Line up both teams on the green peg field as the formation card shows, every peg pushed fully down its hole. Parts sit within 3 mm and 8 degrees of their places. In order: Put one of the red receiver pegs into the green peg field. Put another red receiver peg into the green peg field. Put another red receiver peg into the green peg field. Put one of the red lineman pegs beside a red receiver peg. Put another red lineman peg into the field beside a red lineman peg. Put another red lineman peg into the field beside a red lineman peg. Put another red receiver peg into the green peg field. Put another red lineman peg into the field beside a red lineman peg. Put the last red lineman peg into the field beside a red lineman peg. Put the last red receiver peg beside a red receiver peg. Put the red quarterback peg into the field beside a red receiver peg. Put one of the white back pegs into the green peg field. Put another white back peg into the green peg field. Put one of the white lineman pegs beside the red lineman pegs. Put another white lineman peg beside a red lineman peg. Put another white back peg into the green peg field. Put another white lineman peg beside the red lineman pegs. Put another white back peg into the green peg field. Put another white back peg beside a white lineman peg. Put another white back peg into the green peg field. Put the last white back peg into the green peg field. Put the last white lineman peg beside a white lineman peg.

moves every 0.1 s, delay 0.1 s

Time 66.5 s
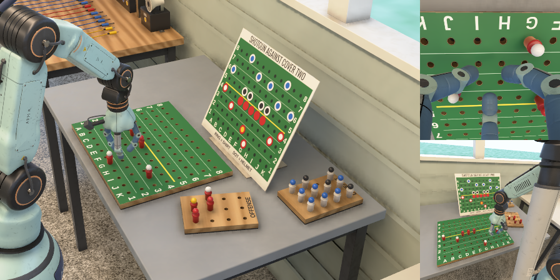C533 R438745610500600505505495600029t500478647i520511646m481511646e399629551

R536501464
R536501464
R536501463498500499500
R537500463
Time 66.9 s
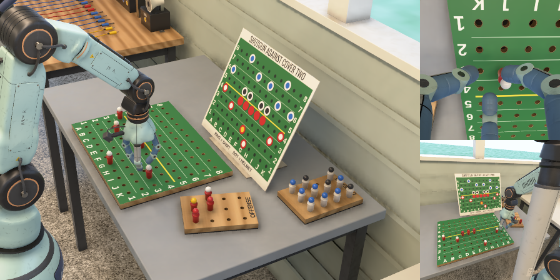C533 R453745594499600504505496600029t500478647i520511646m481511646e400629550

R537500464498500499500
R536501463
R536502463498500500500
R536502464
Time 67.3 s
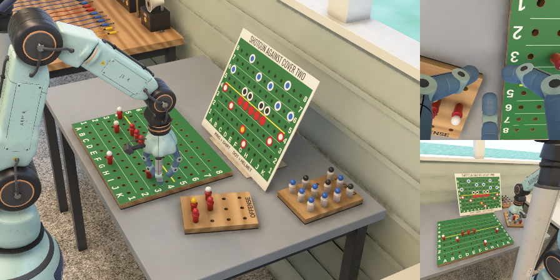C533 R469745578500600503504497600029t500478647i520511646m481511646e406631551

R536505464498500499500
R535506465
R531507470498500499500
R524506476
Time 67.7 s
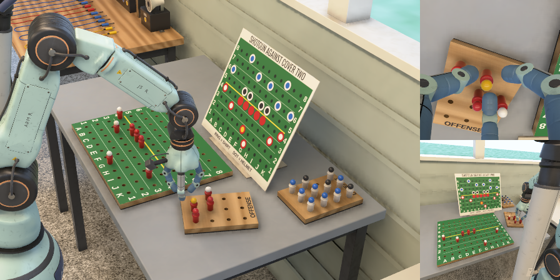C533 R485747562500600501504499600029t500478647i520511646m481511646e416634550

R513504486
hold
hold
R500500501
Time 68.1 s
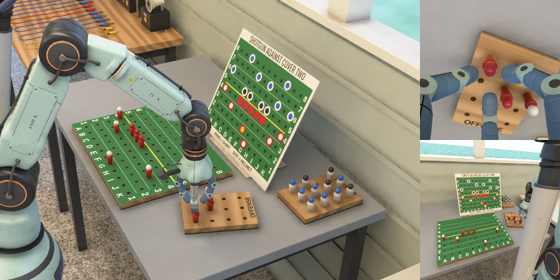C533 R488748558500600500504500600029t500478647i520511646m481511646e418635550

hold
hold
R500510500
R501520501t500506500i495497500m505498500
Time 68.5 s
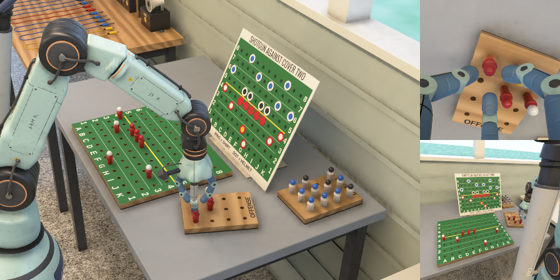C533 R488751558500600500504500600029t500478647i520511646m481511646e419636550

R501520501t500505499i496498499m503498499
R501514500t500512495i486492493m514492493
R500507500t500505500i496498500m504498500
Rm501499502
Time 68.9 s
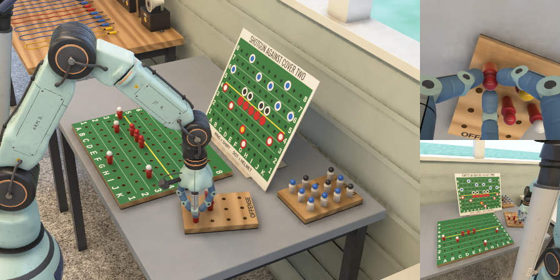C533 R489756558500600500504500600014t500485646i513508645m487508645e423638550

Rt500504498i494497498m505497498
Rt500515490i480488486m520489486
R500498500t500523484i470483474m530483474
R500485500i472484476m528485477
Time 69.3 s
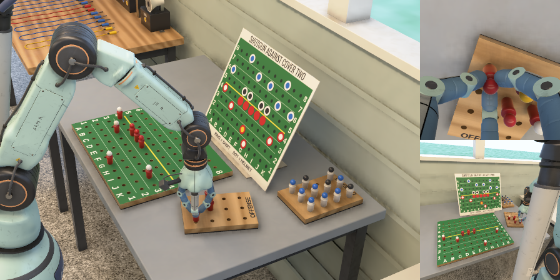C533 R489755558500600500504500600009t500488644i511507644m489505643e423638550

R499470501t500520487m527486479
R495462509i473484478m527488480
R490463520500499501500
R485473532501498501500
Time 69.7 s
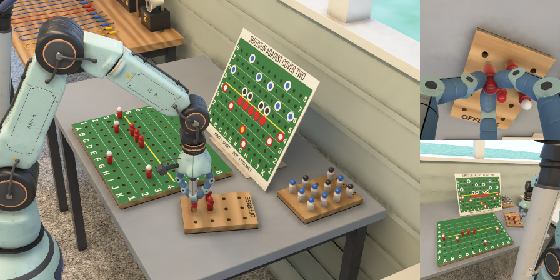C533 R487741563500600500504500600009t500488644i511507644m488505643e414633550

R481486541
R478495545501499500500
R477499546501499500500
R477500545501499501500
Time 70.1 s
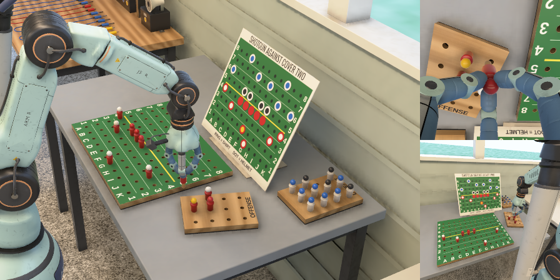C533 R476738583500600501502499600009t500488644i511507644m489505643e408631552

R477500546502499501500
R477500546502498500500m528489479
R477500546
R478501546501499501500
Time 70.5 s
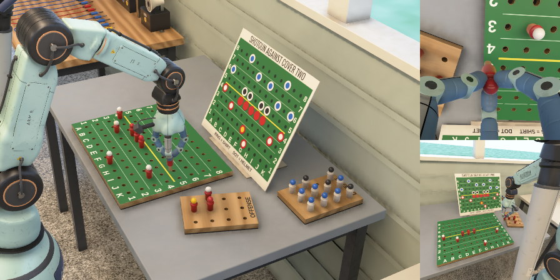C533 R468737601501600502500498600009t500488644i511507644m489506643e407631555

R478501546502499501500
R478501546
R477501545502498500500
R477502546
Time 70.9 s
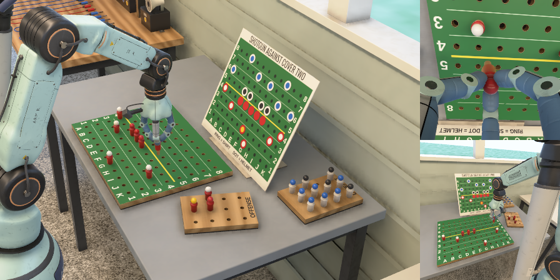C533 R457738623500600504497496600009t500488644i512506644m490507643e409633561

R478503544501499501500
R481503539501499501500
R486502530502499501500i472484477m526487480
R492501516
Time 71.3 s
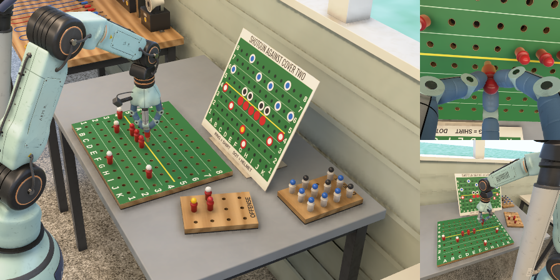C533 R449739639499600505496495600009t500488644i512506644m490507643e410636570

R497501505501499500500
hold
hold
R501516499501500502500
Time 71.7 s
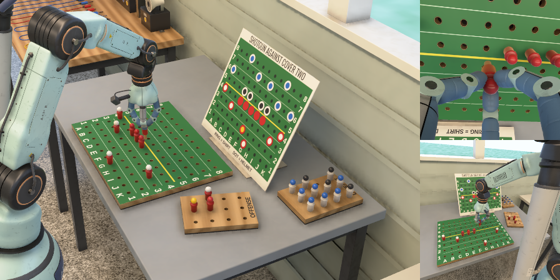C533 R449740639499600506495494600009t500488644i512506644m490507643e410636570

R502531498502500503500
R503533499
R501529499501500501500
R500528500
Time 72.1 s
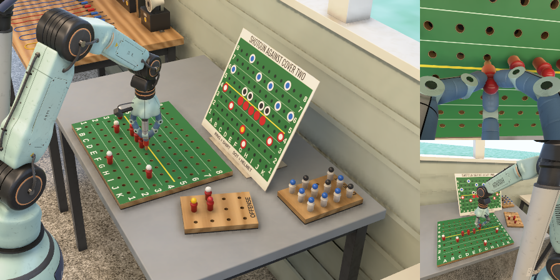C533 R450752639496600507496493600009t500488644i512506644m490507643e415639575

R500528500
R500519499
R500511499
Ri472484479m525484480
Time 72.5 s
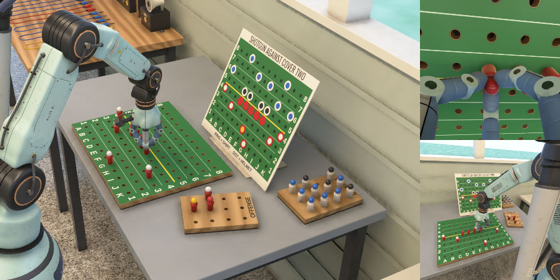C533 R450757639496600508496492600009t500489643i512507644m490507643e416641577

hold
R500509500t500515491i478488485m520488486
R500505500t500505497i492495496m507496496
R500501500t500499500i501500500m499501500
R500500500t500497500i502502500m497502500
Ri502501500
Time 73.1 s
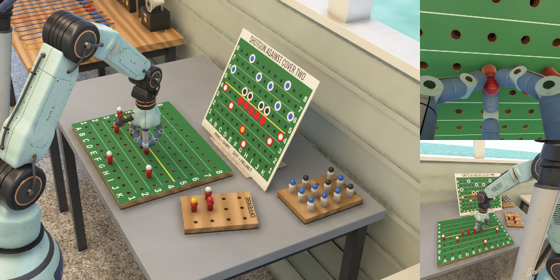C533 R450757639496600507496492600013t500487643i514508644m488508643e416641577

Rm499501500
Rt500499500
R500497500
R500484499
R503472496
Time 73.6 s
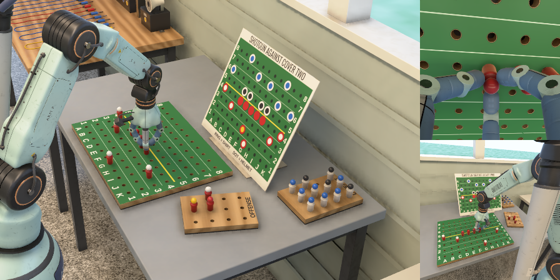C533 R450755639496600507496493600016t500485643i515508644m487509643e415640575

R512472483499500500500t500498501i501501500m498500501
R523480469t500495502i503502501m496501502
R529489462499500499500t500494503i504502502m495502503
R529496459498500499500t500495502i503502502m495502502
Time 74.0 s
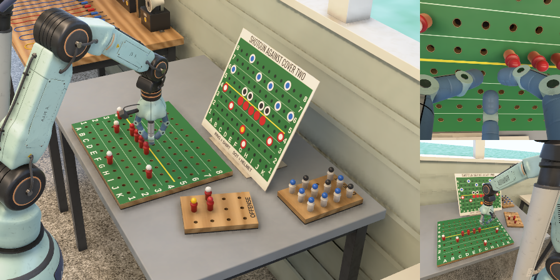C533 R458746627497600507496493600022t500481645i517509645m484510645e413636567

R529499459
R530500459498500499500t500498501i501501501m498501501
R530500458
R529500459498500499500i501501500
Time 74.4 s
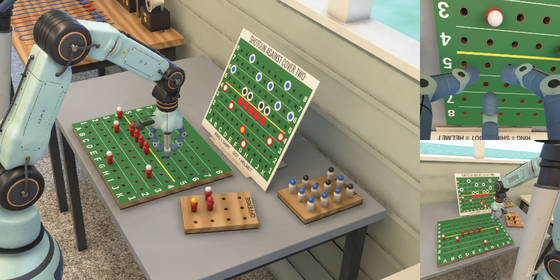C533 R472745607497600505496495600029t500478647i519511647m481511647e415636561

R530500459
R531501459498500499500
R530501459
R530502459498500499500
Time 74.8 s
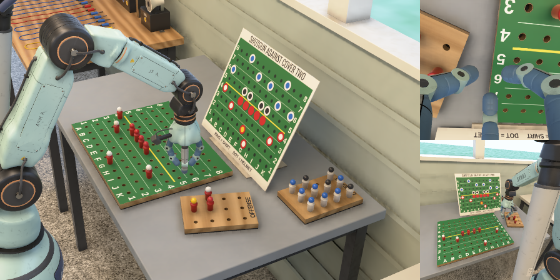C533 R485745589498600503495497600029t500477647i520511646m481511647e419637558

R530504459498501498500
R528506460
R524506465498500499500
R519505473
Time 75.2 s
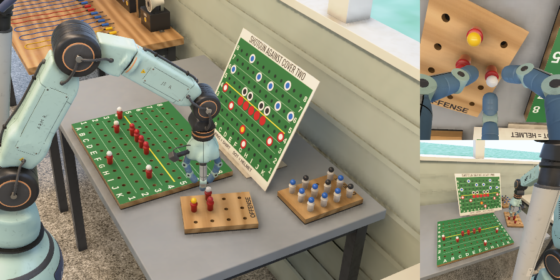C533 R495747574499600501496499600029t500477647i520511646m481511647e425639555

R511504486
R504501496499500499500
R500500500
hold
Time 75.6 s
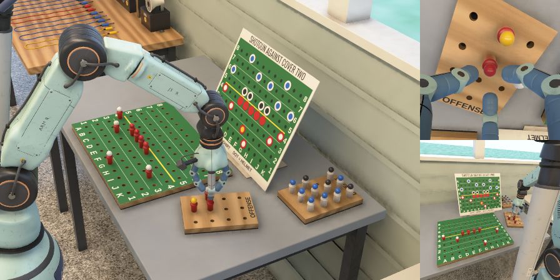C533 R498748570500600500496500600029t500477647i520511646m481511647e426640554

R500502500
R500510501
R500518501t500506500i495497500m505497500
R501518501t500512500i490494500m510494500
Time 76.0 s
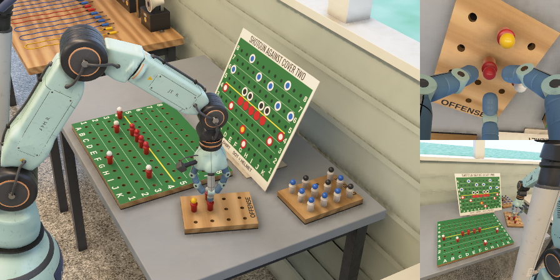C533 R498752571500600500496500600028t500478647i519511646m481511647e428642555

R500513500t500509500i492496500m507495500
R499508500t500508496i491495495m510494495
Rt500515491i481489487m520488486
Rt500519489i476486483m525486482
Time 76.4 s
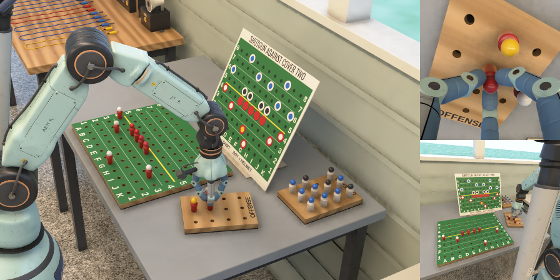C533 R498756571500600500496500600010t500487645i512506645m488507646e430643555

Rt500522487i474485481m528484479
R500497500t500525484i471485477m531482475
R500483500i470486477m531481474
R499468502i469487477
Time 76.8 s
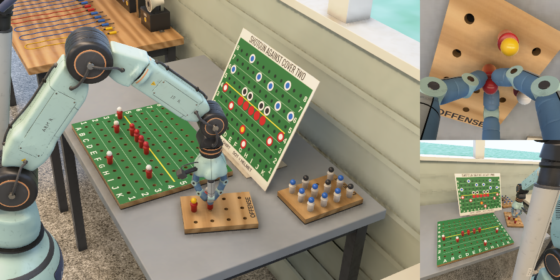C533 R498751571500600500496500600009t500488645i512504645m490508645e429642555

R492462511m529479475
R484463522501500500500
R475474533
R469487540501500501500
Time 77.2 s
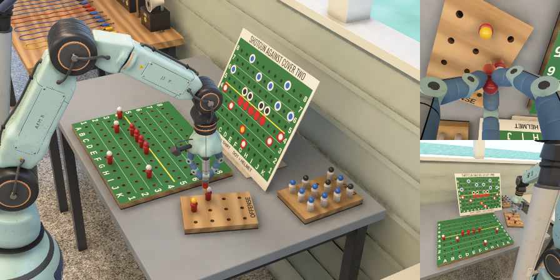C533 R492739580501600501496499600009t500488645i512504645m489507645e419636555

R467496543t500524485i469488477m529480475
R468499544502500501500
R467501543
R467501543
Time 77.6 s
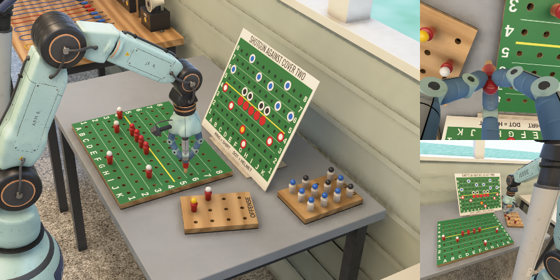C533 R478738598500600502496498600009t500489645i511505645m489507645e413634557

R466501545502500501500t500523485i470489478
R466501545
R466501544
R468502542501500501500
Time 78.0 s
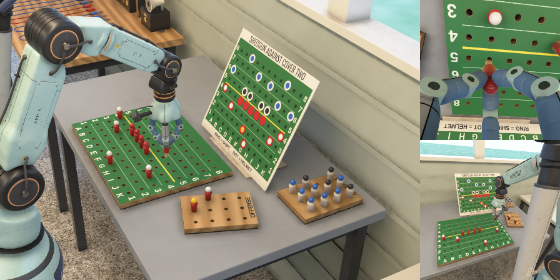C533 R461738620500600503496497600009t500489645i511505645m489507645e410634561

R472503536502500501500
R479503528
R488502516i469490478m529479475
hold
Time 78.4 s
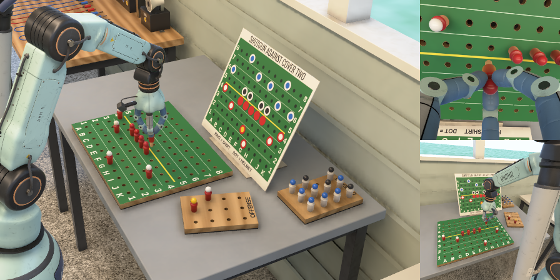C533 R454739630499600504496496600009t500489645i511505645m489507645e410635566

hold
hold
hold
R499515500502500499500
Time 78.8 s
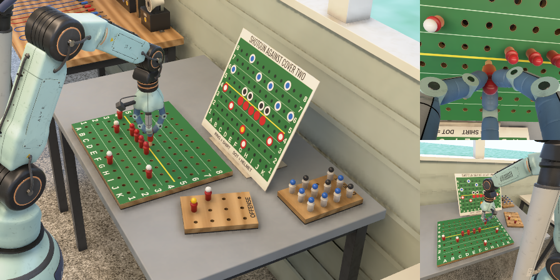C533 R454739630499600505496495600009t500489645i511505645m488507646e410634566

R499530499502500497500
R499533499i469491479m529479475
R499528500501500499500
R500528500
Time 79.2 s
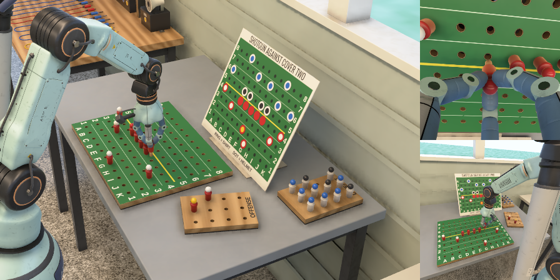C533 R453753630502600507496493600009t500489645i510505645m488507646e413637569

R500528499
R500520499
hold
R500510500499500500500t500523485i471483477m532482474
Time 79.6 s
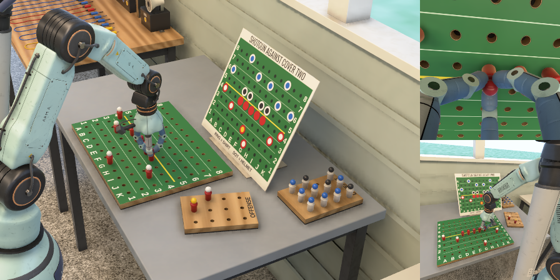C533 R453757630502600508496492600008t500489645i510506644m488507646e415638571

hold
hold
R500505500t500518489i477487483m526486482
R500501500t500507497i491495496m510495496
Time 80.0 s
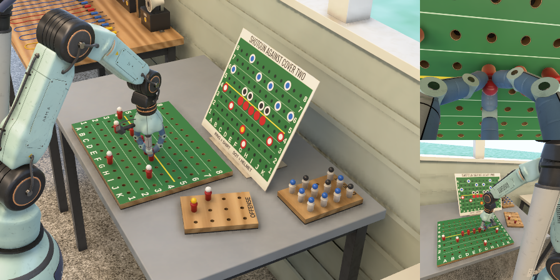C533 R453757630502600507496493600009t500489645i511505644m488507646e415638571

R500500500t500499500i500501500m499500500
Rt500497500i502502500m497501500
Rt500495500i504503500m496502500
Rt500491501i507504501m494503500
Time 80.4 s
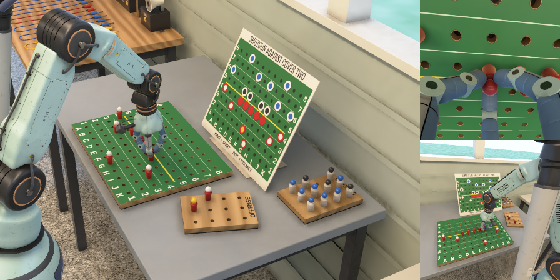C533 R453757630502600507496493600015t500486645i513507645m485508646e415638571

Rt500490501i507505501m494504500
Rt500494501i505503501m496502500
R500497500m499501500
R501484499
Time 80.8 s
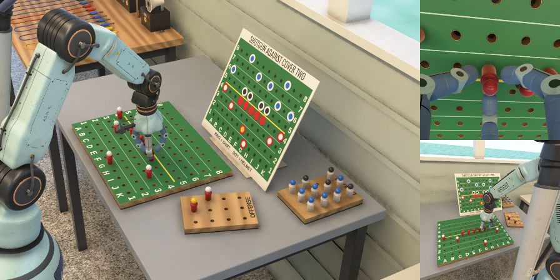C533 R453756630502600507496493600029t500477646i519511646m480511646e415638571

R504472495
R516472483499501500500
R528481470
R534490463499502501500
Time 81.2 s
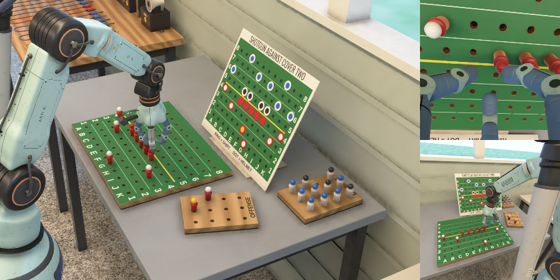C533 R462746621502600506497494600029t500477646i519511646m480511646e412635564

R535497461498502501500
R536500461498502500500
R537500461498502500500
R536501460498502500500
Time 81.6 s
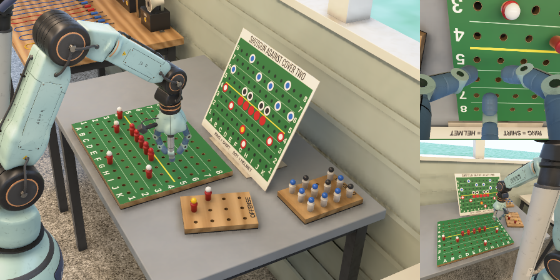C533 R475745606501600504500496600029t500477646i519511646m480511646e416636561

R536502461498502500500
R536504461497502500500
R535505462497502500500
R529507468498502500500
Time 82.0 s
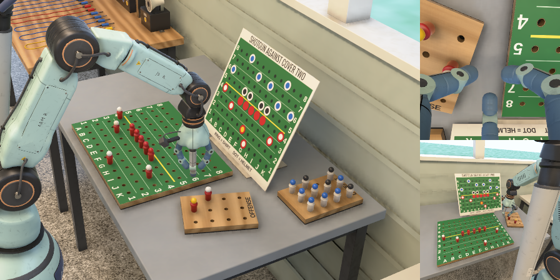C533 R490747589500600502502498600029t500477646i519511646m480511646e423639558

R523506474498502500500
R513504485
hold
hold
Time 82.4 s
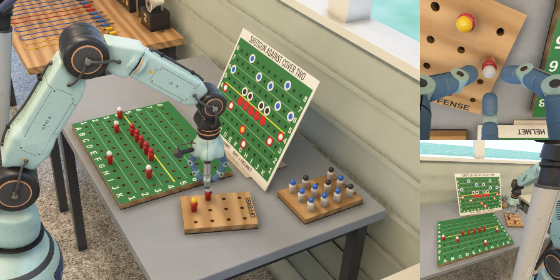C533 R497748581500600500504500600029t500477646i519511646m480511646e427641558

R500499501
R501501501
R501510501
R501518502t500505500i496498500m505498500
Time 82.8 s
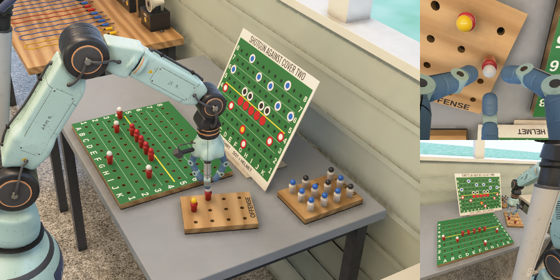C533 R497750582500600500504500600029t500477646i519511646m480511646e428642558

R501518501t500511500i491495500m510494500
R500514500t500511500
R500508500t500506497i492495496m508495496
Rt500514492i481489488m519489487
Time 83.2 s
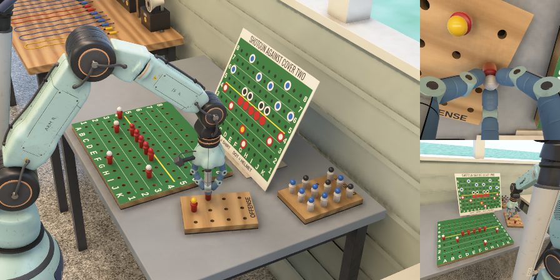C533 R497756582500600500504500600013t500486647i513508647m487507647e430644559

Rt500523485i471483477m529484476
Rt500524485i471483477m529484477
R500497500t500524485i471483476m529484477
R500484500
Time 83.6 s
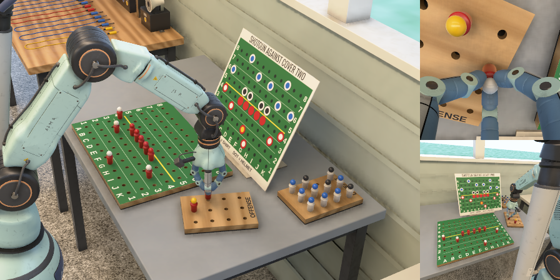C533 R497755582500600500504500600009t500488645i511506645m490505644e430644559

R498469501i471483476
R489461507501500500500
R479462514
R469474522502500500500
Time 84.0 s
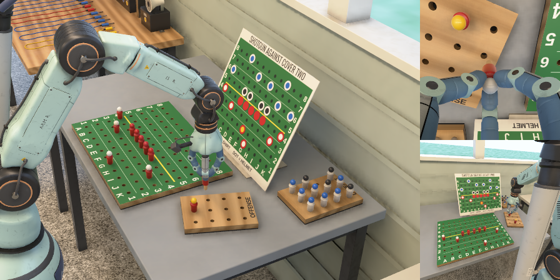C533 R491739586501600501504499600009t500488645i511506645m490505644e421638557

R461486528
R457496530502500501500
R458501529502500501500
R463503526502500501500
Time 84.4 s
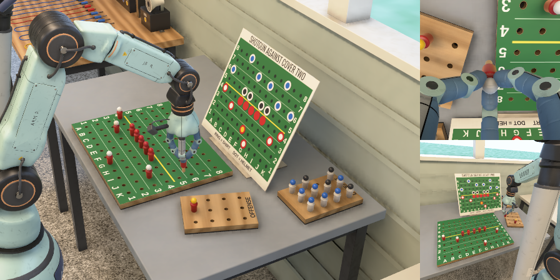C533 R473738599500600504504496600009t500488645i511506645m490505644e411633556

R471503520502500501500
R484502511
hold
hold
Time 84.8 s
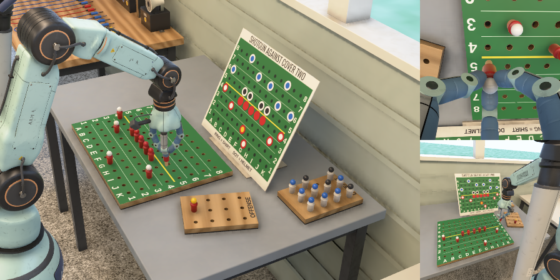C533 R467739603500600505504495600009t500488645i511506645m490505644e408632556

hold
hold
R500517500
R500533501499500500500
